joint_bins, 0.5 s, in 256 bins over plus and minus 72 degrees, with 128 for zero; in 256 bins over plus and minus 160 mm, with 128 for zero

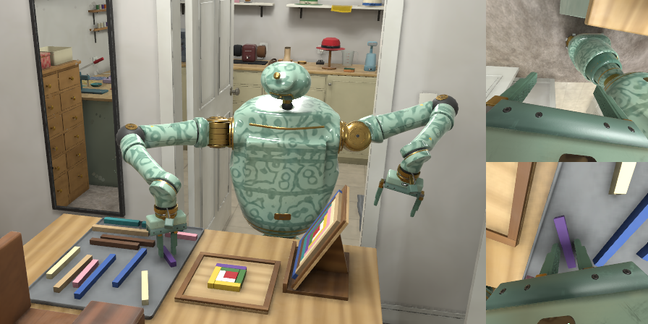R joints 110 64 -113 105 117 -90 37, 474 -353 30, 0 0 -100, 50 -87 0, 28. L joints 30 112 -27 138 142 -91 47, 259 361 111, -22 -15 -96, -21 -96 19, 110. Torso joints 277. Base. Camera 1842 -63 806, -94 -5 -33, -6 100 2

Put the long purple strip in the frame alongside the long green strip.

128 128 128 128 128 128 128 17 128 128 128 128 128 128 128 255 128 128 128 128
